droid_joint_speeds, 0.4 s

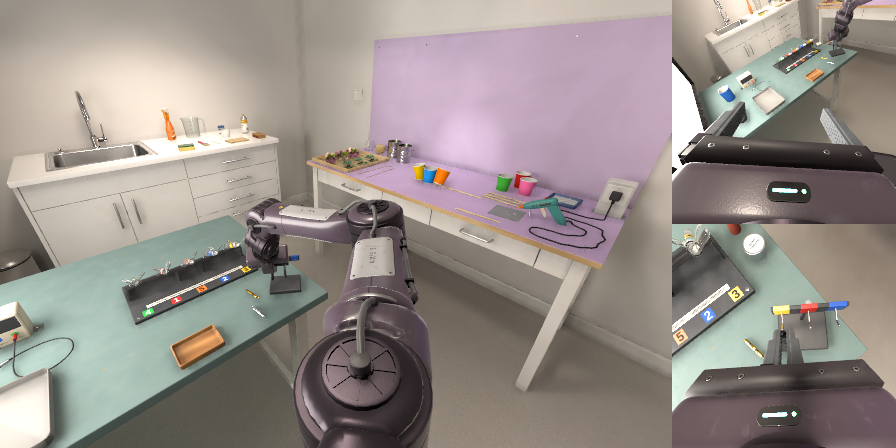R joints 86 92 -98 72 -56 -22 -43, 396 -770 90, 18 -53 -83, -95 -32 0, 7. L joints 54 57 -23 124 -62 14 -113, 471 65 380, 34 -86 -39, -92 -22 -32, 110. Torso joints 653. Camera 71 -92 632, 16 -87 -47, -98 -18 0

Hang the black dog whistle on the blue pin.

[0.07, 0.27, 0.00, 0.26, -0.04, -0.05, -0.04, 1.00, 0.01, -0.01, 0.00, 0.00, -0.01, 0.00, 0.00, 0.00, -0.002]
